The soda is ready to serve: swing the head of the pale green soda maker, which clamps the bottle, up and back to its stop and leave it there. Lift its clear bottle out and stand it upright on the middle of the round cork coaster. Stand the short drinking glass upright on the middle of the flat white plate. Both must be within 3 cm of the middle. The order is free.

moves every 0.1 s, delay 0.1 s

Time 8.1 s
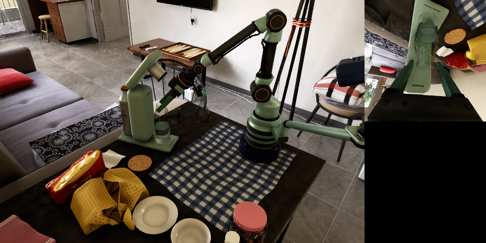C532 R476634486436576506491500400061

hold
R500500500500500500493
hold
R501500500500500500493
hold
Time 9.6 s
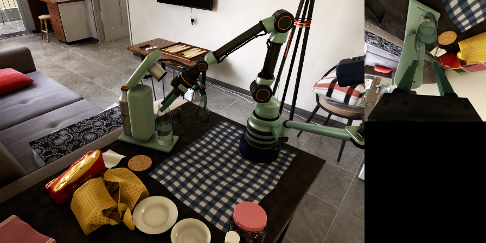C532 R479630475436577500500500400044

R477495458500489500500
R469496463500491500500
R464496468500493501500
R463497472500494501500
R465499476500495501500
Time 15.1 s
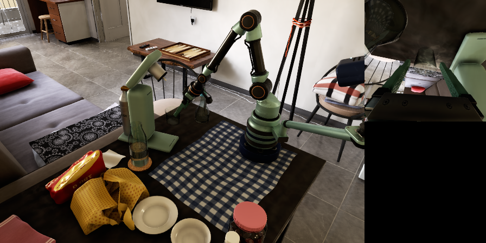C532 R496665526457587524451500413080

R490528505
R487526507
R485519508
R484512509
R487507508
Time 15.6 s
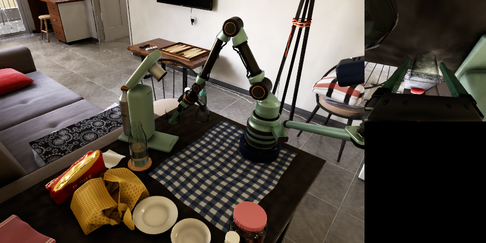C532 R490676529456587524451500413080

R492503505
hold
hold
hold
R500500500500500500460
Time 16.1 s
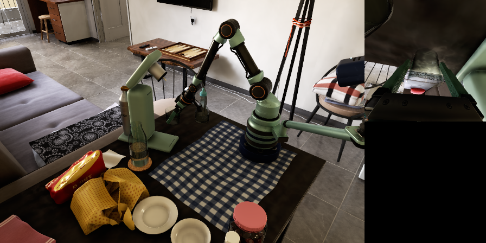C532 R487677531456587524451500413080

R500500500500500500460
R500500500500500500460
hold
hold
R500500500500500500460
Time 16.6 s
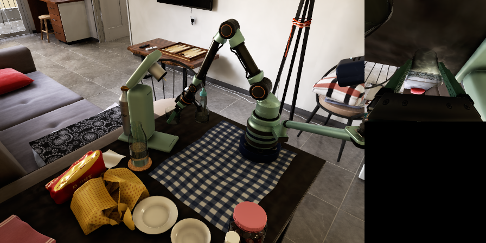C532 R487677531456587524451500413074

R500500499500500500490
R500500500500500500490
R500496500500500500490
R500489500
R500480495500499500500
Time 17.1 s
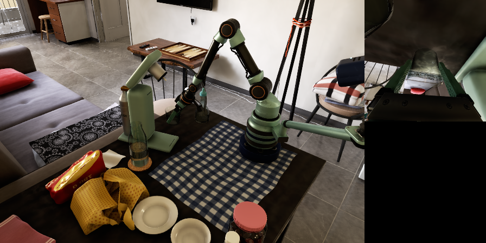C532 R487676530456587524451500413074

R499473485500497500500
R497474470500493500500
R496484455500489500500
R496494445500486500500
R496497441500485500500
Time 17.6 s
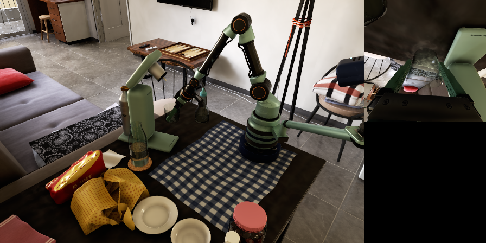C532 R486666517454587519462500408074

R495498439500484500500
R495498438500484500500
R495498438499484500500
R495497438499484500500
R495497437500483500500
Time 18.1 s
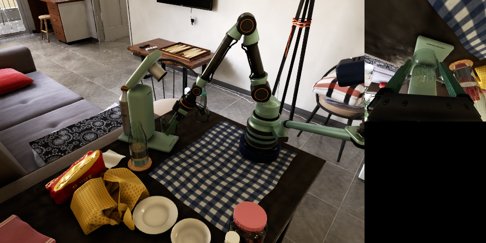C532 R485665487451587506489500401074

R496498437500483500500
R496498437500483500500
R497498437499484501500
R497498438499484501500
R497498438499485500500
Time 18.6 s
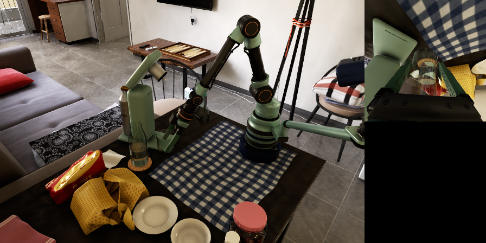C532 R483664454451587490521500402074

R497498438500485500500
R497498438500486500500
R498498438500486500500
R498498438499487500500
R498499439499488501500
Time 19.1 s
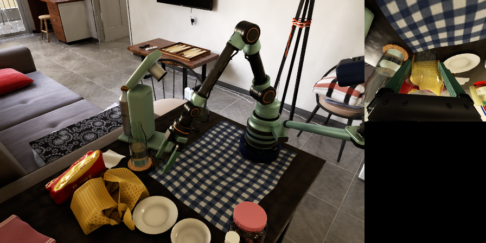C532 R481663424456587478545500411074

R498499439499488501500
R498499440500489500500
R498498440500489500500
R498504445499491500500
R498513453499493501500
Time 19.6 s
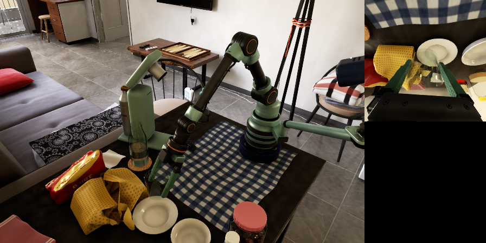C532 R480663394461587470561500421074

R499519467499495500500
R500520483
R500515494
R500507499
hold
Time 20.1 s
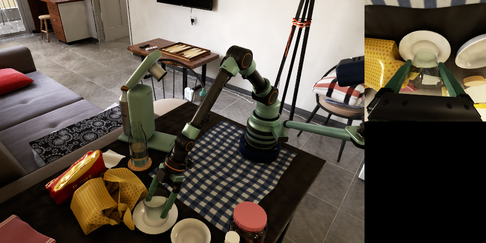C532 R479671386462587468564500424074

R500500500
hold
R499503500
R499507501
R499511501
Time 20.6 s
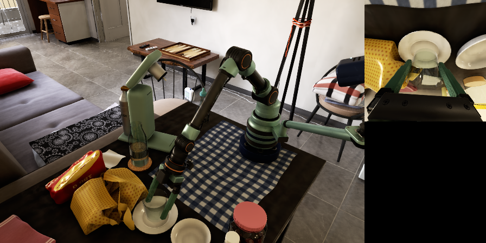C532 R479673386462587468564500423074

R499512501
R498510501
R499504501500500500500
hold
hold
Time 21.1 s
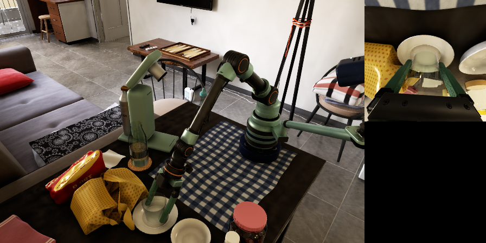C532 R479676386462587468564500423074

hold
R501502500500500500510
hold
hold
hold
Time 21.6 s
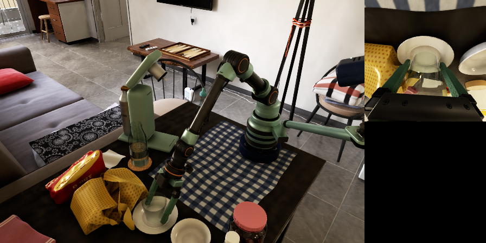C532 R479677386462587468564500423080

R502497501
R506493505
R511487509
R516480513
R518472515
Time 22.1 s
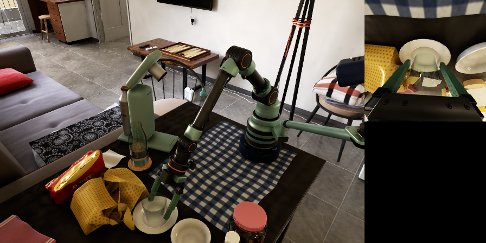C532 R482673389462587468564500423080

R518464515
R516460514
R514461512
R511467509
R508476506
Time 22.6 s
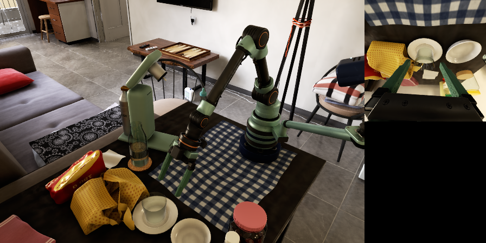C532 R491653396462586468564500423080

R505486504
R502494502
hold
hold
hold
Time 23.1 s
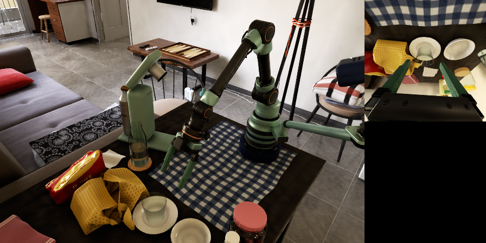C532 R492649397462587468564500423080

hold
hold
hold
hold
hold
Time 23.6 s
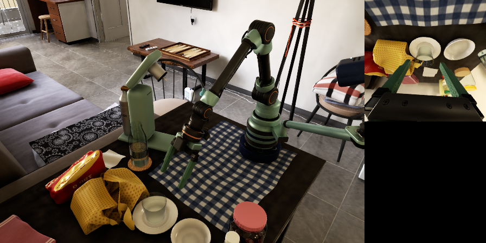C532 R492649397462587468564500423080

hold
hold
hold
hold
hold
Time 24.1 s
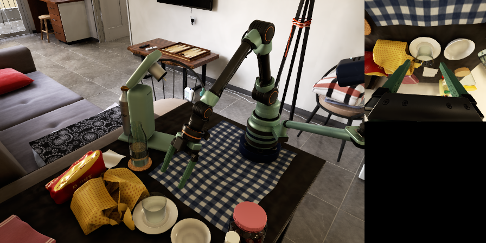C532 R492649397462587468564500423080

hold
hold
hold
hold
hold
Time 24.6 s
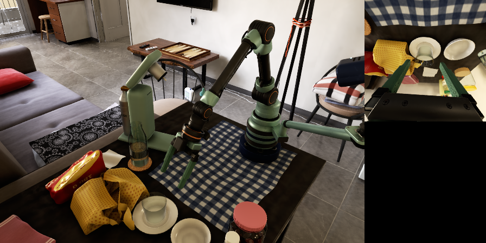C532 R492649397462587468564500423080

done
